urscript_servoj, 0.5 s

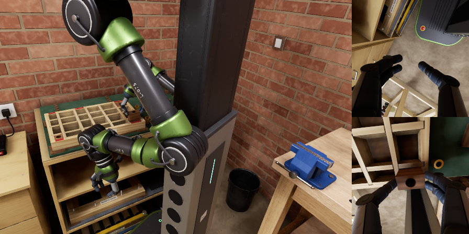R joints -10 -18 133 34 -93 128, 345 -115 962, -1 -1 -100, -34 -94 1, 51, tips 0 -34 145, 12 34 146, -12 34 146. L joints 9 -48 128 0 -108 0, 133 229 835, 20 3 -98, -97 -15 -21, 32, tips 0 25 145, 12 -24 146, -12 -24 146. Torso joints 703. Base. Camera -417 563 1513, 51 -70 -49, -78 -62 7
servoj([-0.1716, -0.3130, 2.3182, 0.5856, -1.6168, 2.2352]) # right
rq_move(152) # right
set_thumb([0.000, -0.034, 0.145]) # right
set_index([0.012, 0.034, 0.146]) # right
set_middle([-0.012, 0.034, 0.146]) # right
servoj([0.1497, -0.8370, 2.2301, 0.0004, -1.8835, -0.0006]) # left
rq_move(190) # left
set_thumb([0.000, 0.025, 0.145]) # left
set_index([0.012, -0.024, 0.146]) # left
set_middle([-0.012, -0.024, 0.146]) # left
set_torso([0.703])
set_base([0.000, 0.000, 0.0000])

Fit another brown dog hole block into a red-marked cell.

servoj([-0.1708, -0.3235, 2.2884, 0.5863, -1.5846, 2.2101]) # right
rq_move(182) # right
set_thumb([0.000, -0.017, 0.141]) # right
set_index([0.012, 0.021, 0.144]) # right
set_middle([-0.012, 0.021, 0.143]) # right
set_base([0.000, 0.000, -0.0004])
